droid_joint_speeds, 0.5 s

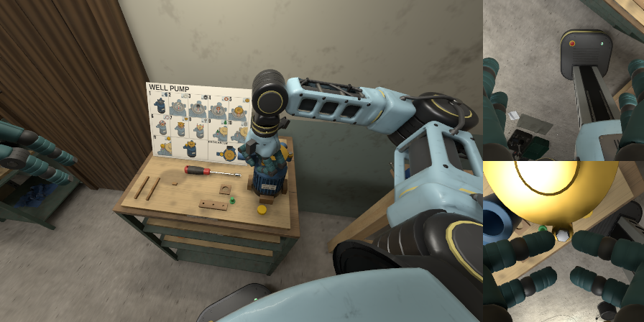R joints 91 62 -82 124 95 -97 -136, 390 -209 1006, 0 0 -100, -95 -32 0, 12, tips 19 -14 109, 19 14 109, -19 13 109, -19 -14 109. L joints 152 49 -116 109 -46 101 -35, 362 196 1205, 0 0 -100, 0 -100 0, 112, tips 19 66 131, 19 -66 131, -19 -66 131, -19 66 131. Torso joints 693. Base. Head -24 49. Camera 124 -32 1391, 60 -27 -75, -41 -91 0

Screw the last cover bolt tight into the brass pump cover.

[-0.02, 0.01, 0.02, 0.00, 0.00, -0.01, -0.10, 0.89, 0.000, 0.000, 0.000, 0.000, 0.000, 0.000, 0.000, 0.000, 0.000, 0.000, 0.000, 0.000, 0.00, 0.00, 0.00, 0.00, 0.00, 0.00, 0.00, 0.00, 0.000, 0.000, 0.000, 0.000, 0.000, 0.000, 0.000, 0.000, 0.000, 0.000, 0.000, 0.000, 0.000, 0.000, 0.000, 0.000, 0.00, 0.00]
